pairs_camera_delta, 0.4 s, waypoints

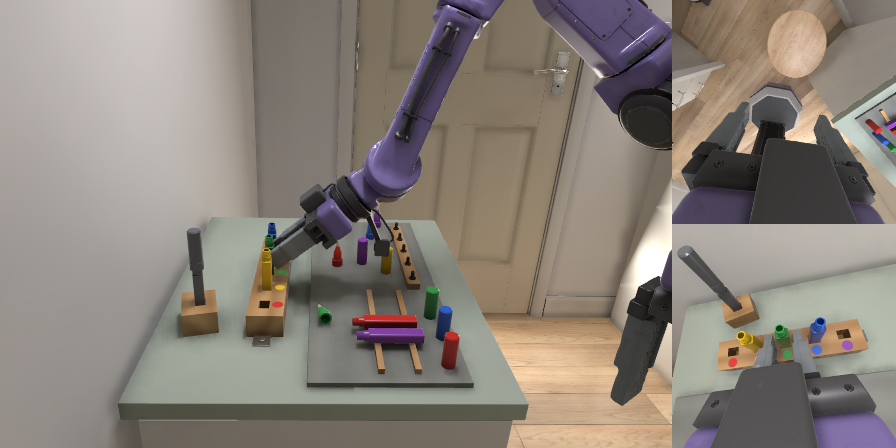R -87 43 777, -79 57 22, -3 -40 92, 26. L 250 137 343, -3 92 40, -58 -34 74, 94. Camera 421, 3 -92 -40

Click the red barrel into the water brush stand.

R: position x=+31 y=-14 z=-17 rotation rx=+0.1 ry=+3.2 rz=-7.5 | L: position x=+0 y=+0 z=+0 rotation rx=+0.0 ry=-0.6 rz=-0.2
